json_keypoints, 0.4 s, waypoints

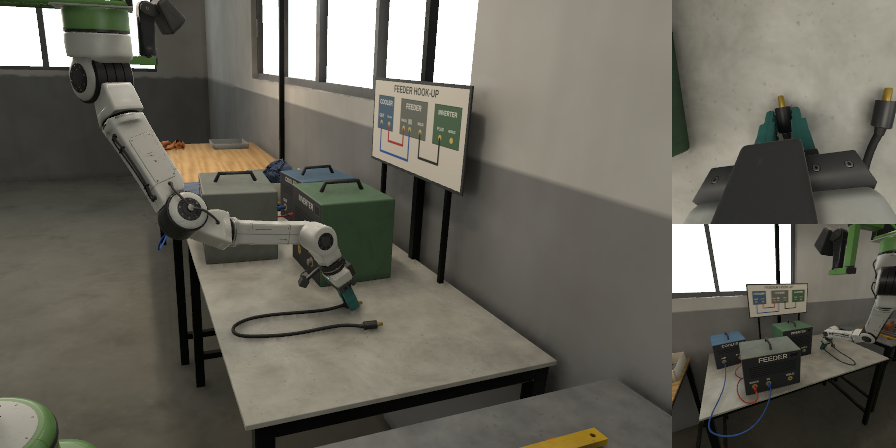R 912 -163 17, 45 4 -89, 10 -100 0, 23. Base. Camera 390 -1392 655, 34 89 -29, 94 -35 3
{"arm": {"points": [858.3, -167.6, 124.1, 910.2, -141.2, 17.1, 914.4, -183.9, 17.1]}, "base": [0.0, 0.0, 0.000]}

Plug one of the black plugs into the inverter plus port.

{"arm": {"points": [858.5, -167.7, 129.2, 911.5, -152.8, 22.1, 913.5, -172.7, 22.2]}}
